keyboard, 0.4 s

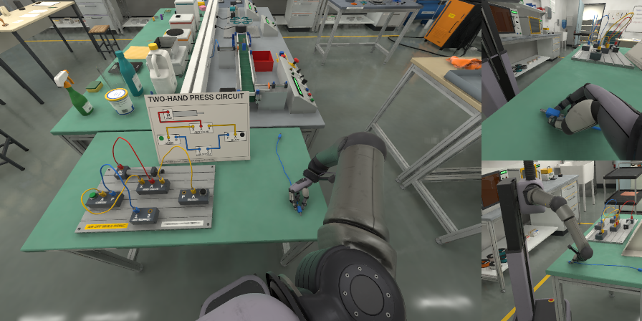R 219 657 287, 2 70 -72, -100 1 -3, 4, tips 13 25 104, 13 47 106, 6 36 57, -8 34 51. Base. Camera 668, 0 79 62, 100 0 0

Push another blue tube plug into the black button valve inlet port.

> a32 r25 s12 i5 e1 l1 x4 thumb 1 1 0 index 0 -1 0 middle 0 0 -3 ring 0 1 -2
